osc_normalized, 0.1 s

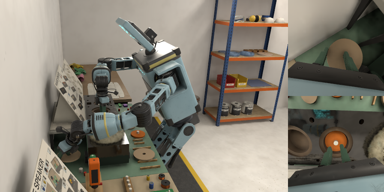R 428 136 168, -1 0 -100, -26 97 0, 26. L 656 405 72, 39 -36 -85, -71 -70 -3, 50. Base. Camera 556 1639 835, -23 -91 -34, -97 24 3

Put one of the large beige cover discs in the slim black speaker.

[-0.001, 0.001, 0.006, 0.000, 0.000, 0.000, 0.54, 0.001, -0.002, 0.148, 0.004, 0.003, -0.031, 0.23, 0.000, 0.000, 0.000]
